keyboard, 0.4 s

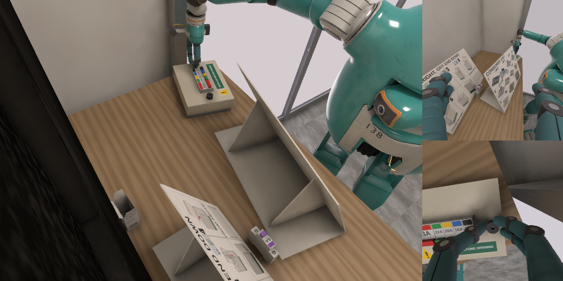R -14 657 871, 0 100 -2, -21 2 98, 16, tips 0 -19 145, 12 9 144, -12 20 147. L 424 326 158, -71 40 58, 63 0 78, 126, tips 0 75 145, 12 -74 147, -12 -74 147. Base. Camera 739, 5 78 62, 100 -7 0

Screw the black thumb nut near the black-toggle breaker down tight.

R> d1 f5 q18 x1 thumb 0 0 1 index 0 2 3 middle 0 -6 0
